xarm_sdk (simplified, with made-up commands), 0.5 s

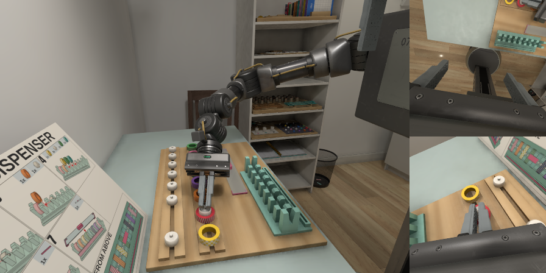R 594 8 59, 15 81 -57, 98 -19 0, 6. L 365 174 391, 0 0 -100, 0 -100 0, 110. Camera 607 422 389, -4 -93 -37, -100 6 -4
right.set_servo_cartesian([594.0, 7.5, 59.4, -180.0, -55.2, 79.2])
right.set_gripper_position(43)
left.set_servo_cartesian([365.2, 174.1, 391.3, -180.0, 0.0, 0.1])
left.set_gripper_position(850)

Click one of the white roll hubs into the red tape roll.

right.set_servo_cartesian([594.0, 7.8, 39.0, -179.8, -55.1, 79.0])
right.set_gripper_position(1)
left.set_servo_cartesian([365.3, 174.4, 391.2, -180.0, 0.0, 0.1])
